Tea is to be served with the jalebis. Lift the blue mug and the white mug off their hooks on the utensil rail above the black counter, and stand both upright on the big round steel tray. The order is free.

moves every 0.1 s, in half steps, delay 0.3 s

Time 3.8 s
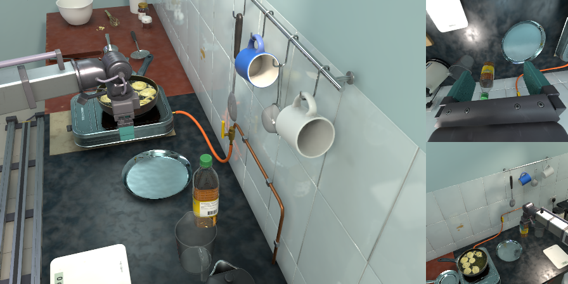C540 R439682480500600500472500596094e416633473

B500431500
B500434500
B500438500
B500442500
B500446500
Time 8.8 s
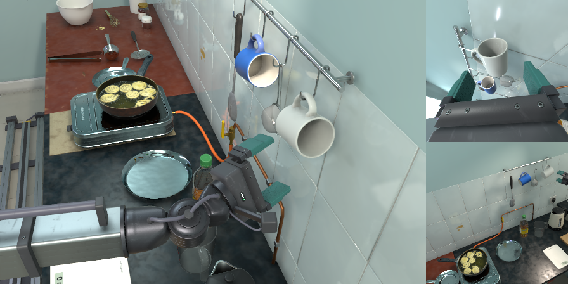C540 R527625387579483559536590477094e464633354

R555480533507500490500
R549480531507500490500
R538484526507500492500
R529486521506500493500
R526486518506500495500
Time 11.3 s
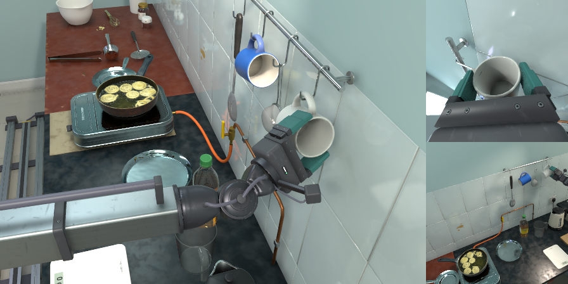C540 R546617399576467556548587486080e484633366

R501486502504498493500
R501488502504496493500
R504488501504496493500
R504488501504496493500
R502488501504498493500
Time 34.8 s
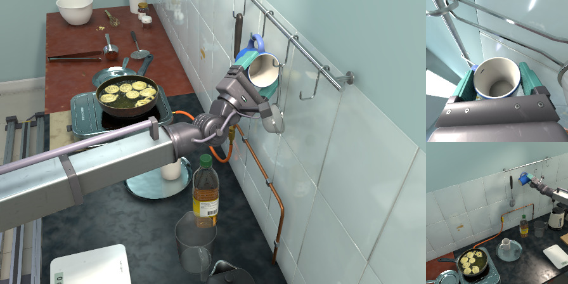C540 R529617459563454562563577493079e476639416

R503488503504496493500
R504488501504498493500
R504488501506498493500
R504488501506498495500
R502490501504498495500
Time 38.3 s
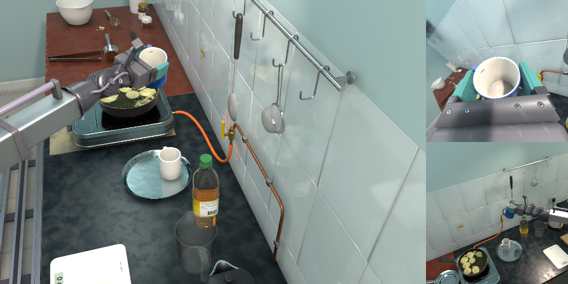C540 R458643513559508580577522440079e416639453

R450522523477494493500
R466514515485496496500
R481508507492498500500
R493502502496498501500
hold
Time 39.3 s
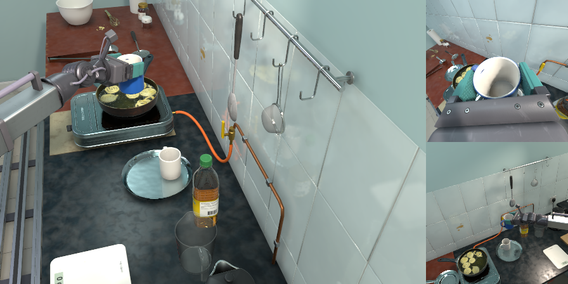C540 R440652522555526579582500443079e402639462

R500520500e498522499
R498526499e498528499
R498534499e498536499
R500540500e500540500
R500546500e500544500
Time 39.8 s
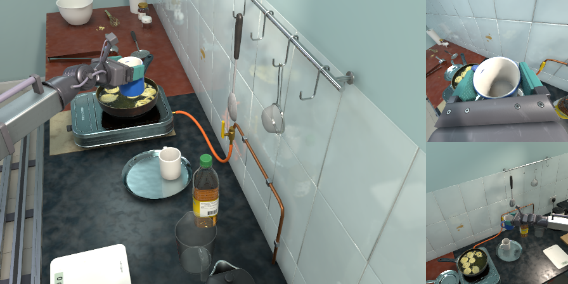C540 R440654522555526579582500443079e402641462

R501552498e500546500
R501558498e499546502
R500556500e499546502
R500554500e499546502
R500552500e500546500
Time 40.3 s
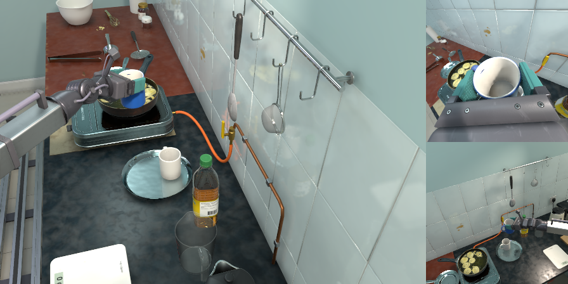C540 R440666522555527579582500443079e402652462

R501552498e500546500
R500554500e500546500
R498554499e498546499
R498552499e498546499
R501552498e498546499
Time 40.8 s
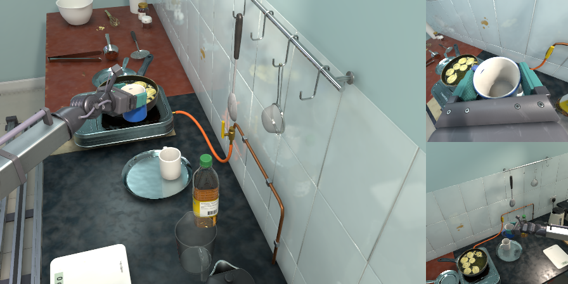C540 R440679522555528579582500443079e402664462

R501552498e500546500
R500552500e500546500
R500550500e498546501
R500552500e499546502
R500552500e498546499
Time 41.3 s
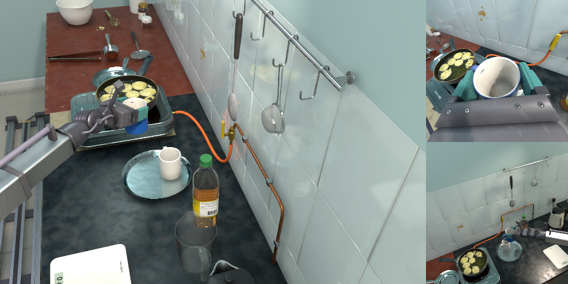C540 R440691522555528579582500443079e402677462

R498552499e500546500
R498552499e498546499
R501554498e500546500
R501552498e500546500
R500552500e500546500
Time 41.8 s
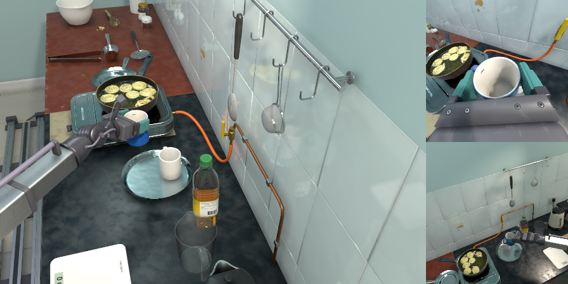C540 R440703522555528579582500443079e402689462

R500552500e499546502
R500550500e500546500
R501552498e500546500
R498550499e498546499
R500550500e498546499
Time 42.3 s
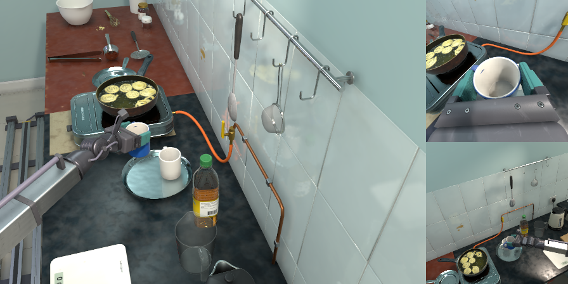C540 R440716522555528579582500443079e402702462

R500552500e499546502
R500554500e500546500
R500552500e500546500
R500550500e498546499
R501550498e498546499
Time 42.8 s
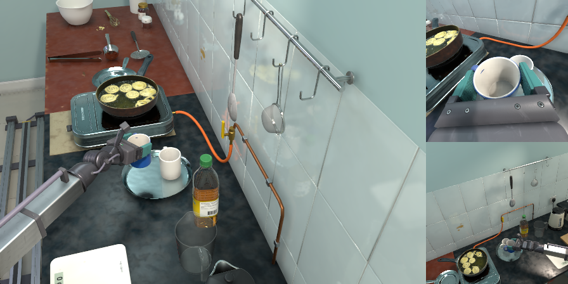C540 R440729522555528579582500443079e402714462

R499548498e498546499
R498542499e498546499
R500534500e498540499
R500524500e500528500
R501514498e500516500
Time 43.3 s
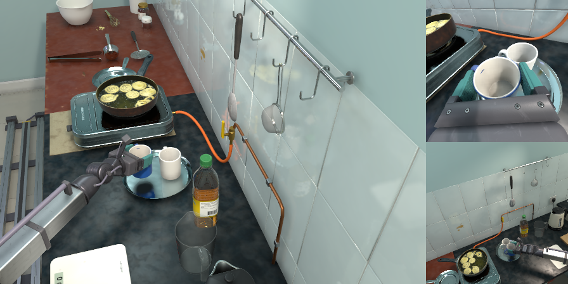C540 R440740522555527579582500443079e402727462

R500506500e500508500
hold
hold
hold
hold
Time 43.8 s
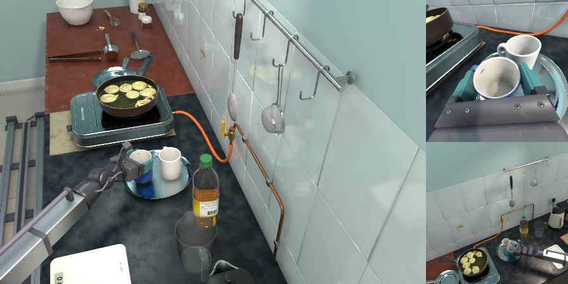C540 R440746522555526579582500443079e402733461

R500500500
R500502500
R498504499
R499506498e498508499
R501506498e498510499
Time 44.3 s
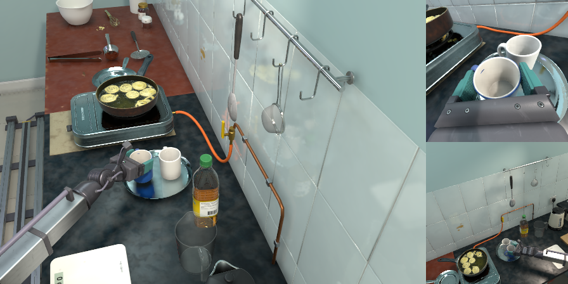C540 R440746522555526579582500443079e402733462

R500508500e500512500
R500508500e499510502
R500510500e500510500
R500510500e500512500
R500510500e500510500
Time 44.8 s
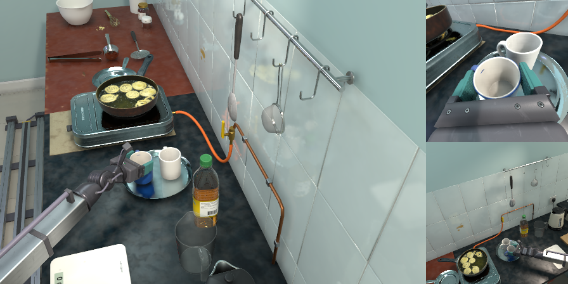C540 R440748522555526579582500443079e402735462

R500498500e500500500
hold
hold
hold
hold
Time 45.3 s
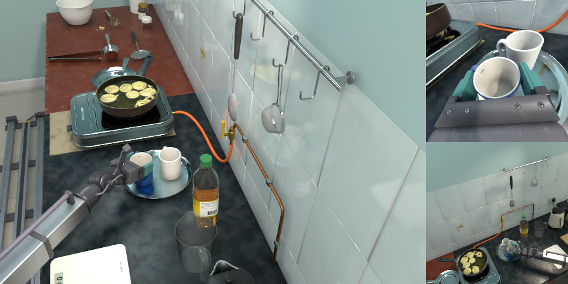C540 R440749522555526579582500443079e402737462

R500500500500500500516
hold
hold
hold
hold
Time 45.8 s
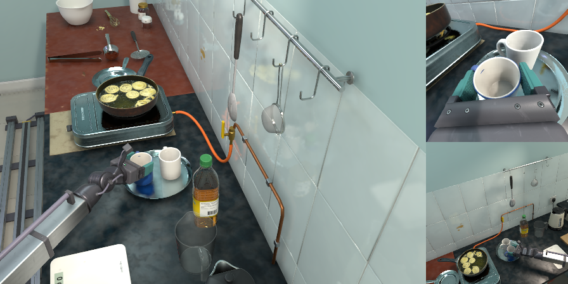C540 R440749522555526579582500443079e402736462

hold
hold
hold
hold
R500492500e500492500
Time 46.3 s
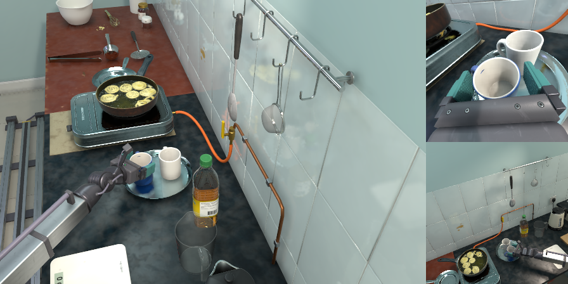C540 R440749522555526579582500443094e402736462

R500478500e500480500
R500464500e500464500
R500452500e499458498
R500442500e499454498
R500438500e499452498
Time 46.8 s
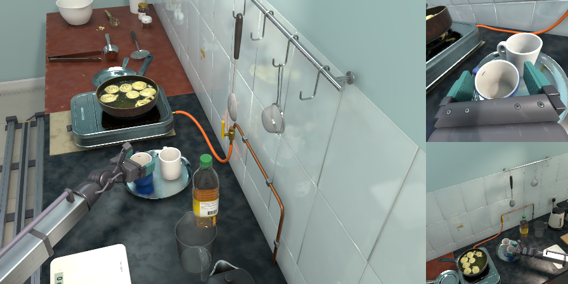C540 R440746522555526579582500443094e402735462

R500444500e499454498
R500448500e500454500
R500446500e501454498
R500448500e500454500
R500448500e500454500
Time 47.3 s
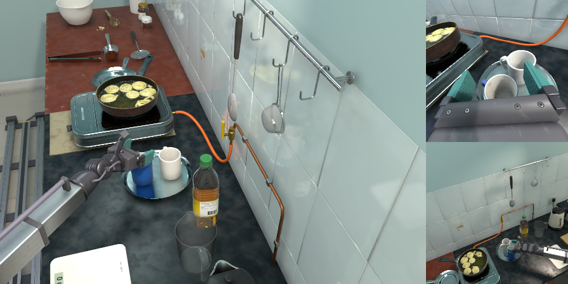C540 R440733522555524580582500443094e402723461

R500446500e500454500
R500446500e501454498
R500446500e501454498
R500452500e500454500
R500462500e500456500
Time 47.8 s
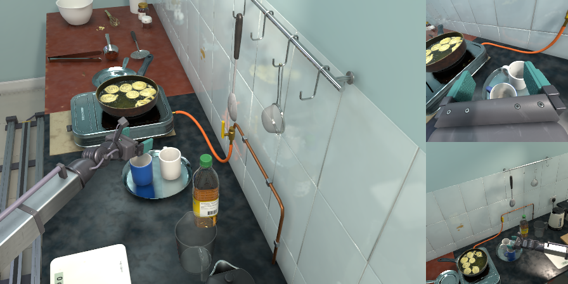C540 R440721522555524580582500443094e402710462

R500476500e500472500
hold
hold
R500502500
hold
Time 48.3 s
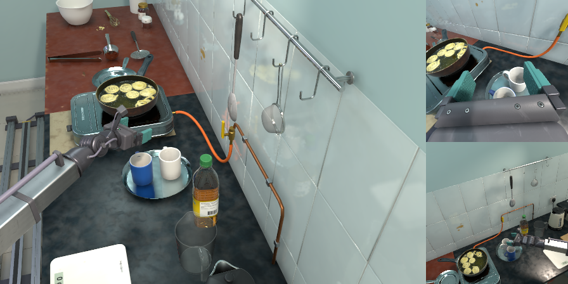C540 R440711522555526579582500443094e402699462

hold
hold
hold
hold
hold
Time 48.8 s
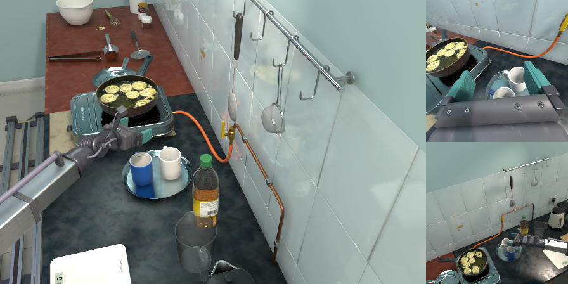C540 R440712522555526579582500443094e402699462

hold
hold
hold
hold
hold
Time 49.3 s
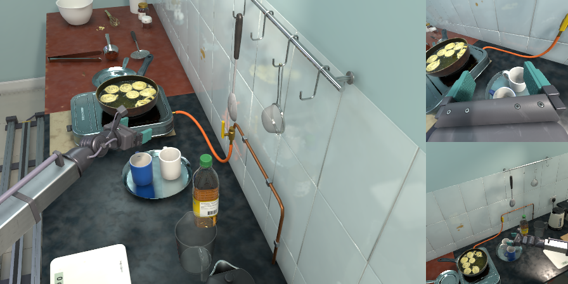C540 R440712522555526579582500443094e402699462

hold
hold
hold
hold
hold
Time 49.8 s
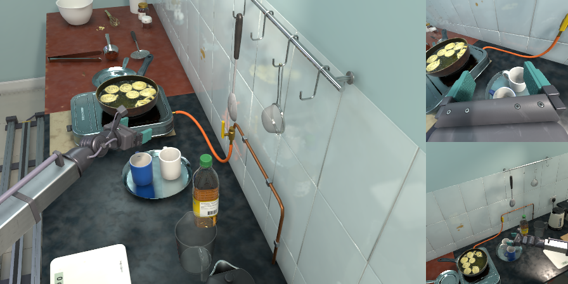C540 R440712522555526579582500443094e402699462

done
